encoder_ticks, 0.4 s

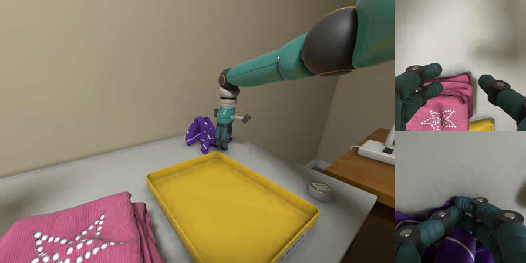R joints 72 48 -64 29 87 -76 -119, 595 -454 18, 4 1 -100, -38 92 -1, 0, tips 0 -6 145, 12 2 146, -12 3 146. L joints 85 66 -59 121 -92 92 64, 418 178 224, 18 -1 -98, 97 -17 18, 40, tips 0 30 145, 12 -28 147, -12 -27 147. Torso joints 482. Base. Head -34 20. Camera 185 -53 279, 77 -53 -34, -57 -82 0
2869,2593,1317,2376,3040,1186,698,0,0,-6,145,12,2,146,-12,3,146,3011,2801,1374,3424,1006,3099,2771,40,0,30,145,12,-28,147,-12,-27,147,482,0,0,2048,1656,2276

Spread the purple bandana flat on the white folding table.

2864,2632,1321,2447,3037,1171,734,0,0,23,126,12,-19,133,-12,-21,133,3011,2801,1374,3424,1005,3099,2771,41,0,30,145,12,-28,147,-12,-28,147,483,0,0,2048,1656,2276
